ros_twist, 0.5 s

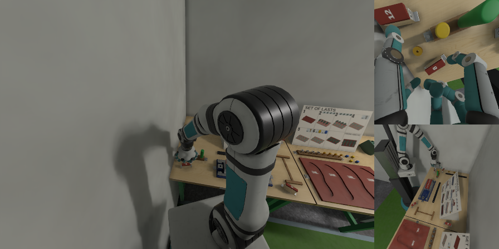R 413 79 873, 0 0 -100, -99 14 0, 80, tips 0 -107 138, 45 -14 146, -9 -13 117, 13 -18 90, -45 -14 147. Base. Camera 22 169 1574, 70 -16 -69, -23 -97 0

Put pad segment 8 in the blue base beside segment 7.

twist: {linear: {x: -0.015, y: 0.006, z: -0.061}, angular: {x: 0.00, y: 0.00, z: 0.00}}
gripper: {position: 0.081}
thumb: {thumb_x: 0.000, thumb_y: 0.000, thumb_z: 0.000}
index: {index_x: 0.000, index_y: 0.000, index_z: 0.000}
middle: {middle_x: 0.000, middle_y: 0.000, middle_z: 0.000}
ring: {ring_x: 0.000, ring_y: 0.000, ring_z: 0.000}
little: {little_x: 0.000, little_y: 0.000, little_z: 0.000}
cmd_vel: {linear: {x: 0.000, y: 0.000}, angular: {z: 0.000}}
